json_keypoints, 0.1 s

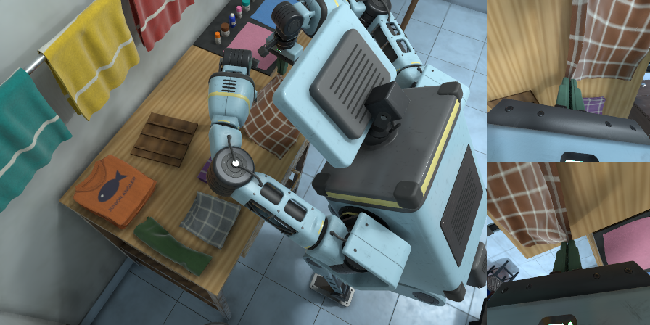R 521 -225 891, 0 0 -100, 99 -17 0, 2. L 559 -12 892, 1 0 -100, -96 28 -1, 2. Base. Camera 180 563 1811, 26 -40 -88, -86 -51 -2
{"right": {"points": [520.8, -224.7, 1011.0, 509.5, -223.0, 891.0, 531.6, -226.8, 890.9]}, "left": {"points": [557.6, -11.7, 1011.9, 548.0, -8.9, 891.8, 569.5, -15.2, 892.0]}, "base": [0.0, 0.0, 0.000]}

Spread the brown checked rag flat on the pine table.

{"right": {"points": [520.7, -217.7, 1040.4, 514.4, -216.5, 920.0, 538.7, -220.1, 921.2]}, "left": {"points": [553.9, -4.6, 1040.8, 548.7, -3.1, 920.4, 571.4, -8.6, 921.6]}}
